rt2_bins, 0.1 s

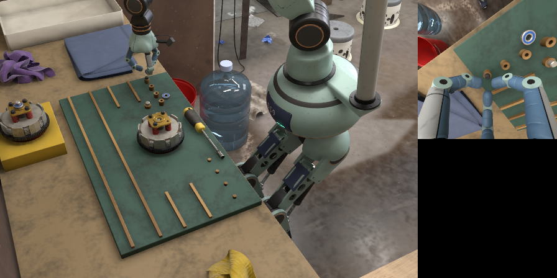R 394 -278 67, 0 0 -100, 88 47 0, 18, tips 0 -18 133, 15 8 133, -15 9 132. Base. Camera 785 989 940, -33 -67 -67, -90 44 0

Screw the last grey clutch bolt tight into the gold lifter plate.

0 128 128 123 128 128 128 222 128 128 128 128 128 128 128 128 128 128 128 128
